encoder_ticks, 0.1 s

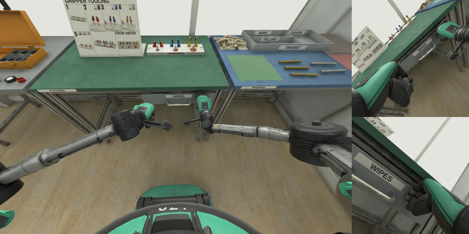R joints 61 37 -100 79 -48 -60 129, 638 -166 714, 76 -2 -65, 65 0 76, 6, tips 15 36 124, 21 57 126, 4 57 125, -13 58 122, -28 60 109. L joints 41 47 -61 133 11 -81 63, 434 84 813, 14 -1 -99, -98 13 -14, 0, tips 21 -44 80, 18 -48 124, 6 -43 75, -10 -40 66, -22 -38 60. Torso joints 211. Base. Head -3 46. Camera 149 -4 1248, 57 -4 -82, -5 -100 1
2741,2465,915,2941,1498,1367,3521,6,15,36,124,21,57,126,4,57,125,-13,58,122,-28,60,109,2519,2581,1356,3562,2168,1125,2770,0,21,-44,80,18,-48,124,6,-43,75,-10,-40,66,-22,-38,60,211,0,0,2048,2015,2569

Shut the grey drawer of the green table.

2743,2459,917,2926,1499,1378,3524,8,15,36,124,21,57,126,3,60,127,-13,58,122,-28,61,109,2520,2580,1356,3560,2169,1126,2770,0,21,-44,81,17,-48,124,6,-43,75,-10,-40,66,-22,-39,60,211,0,0,2048,2015,2569
